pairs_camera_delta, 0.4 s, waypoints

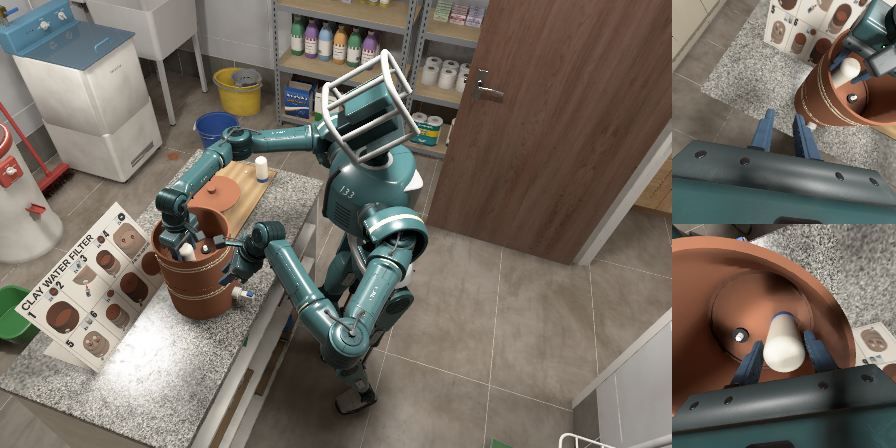R -435 86 1332, -6 68 73, -37 67 -65, 55. L -281 132 1176, -62 52 59, 5 -73 68, 26. Base. Camera 2116, 5 -68 -73

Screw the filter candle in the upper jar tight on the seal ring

R: position x=+0 y=+0 z=+0 rotation rx=+3.2 ry=-35.1 rz=-37.9 | L: position x=+0 y=+0 z=+0
